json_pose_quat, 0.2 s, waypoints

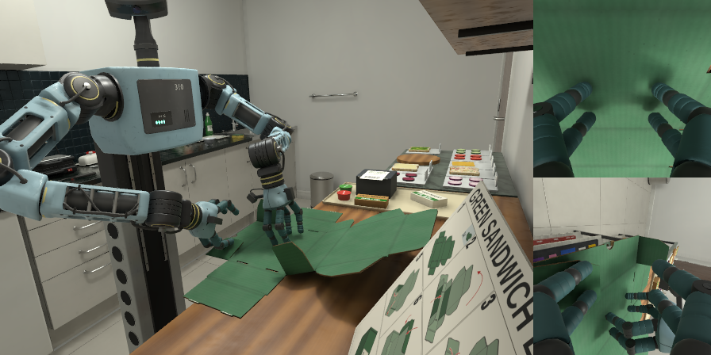R 341 -67 918, -2 86 -51, -8 50 86, 60, tips 18 -38 130, 19 38 131, -19 38 131, -19 -37 131. L 472 20 883, 25 0 -97, 0 100 0, 60, tips 18 38 131, 19 -38 131, -19 -38 131, -19 38 131. Base. Camera 860 -671 1247, -52 81 -25, 85 53 -6
{"right": {"position": [0.341, -0.067, 0.918], "rotation": [0.010, -0.040, 0.867, 0.497], "gripper": 0.060, "thumb": [0.018, -0.038, 0.130], "index": [0.019, 0.038, 0.131], "middle": [-0.019, 0.038, 0.131], "ring": [-0.019, -0.037, 0.131]}, "left": {"position": [0.472, 0.020, 0.883], "rotation": [0.126, -0.002, 0.992, 0.001], "gripper": 0.060, "thumb": [0.018, 0.038, 0.131], "index": [0.019, -0.038, 0.131], "middle": [-0.019, -0.038, 0.131], "ring": [-0.019, 0.038, 0.131]}, "base": [0.000, 0.000, 0.000]}

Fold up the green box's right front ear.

{"right": {"position": [0.342, -0.067, 0.920], "gripper": 0.061, "thumb": [0.018, -0.038, 0.131], "ring": [-0.019, -0.038, 0.131]}, "left": {"position": [0.472, 0.020, 0.875], "rotation": [0.129, -0.001, 0.992, 0.000], "gripper": 0.066, "thumb": [0.019, 0.039, 0.131], "index": [0.019, -0.044, 0.132], "ring": [-0.019, 0.037, 0.131]}}
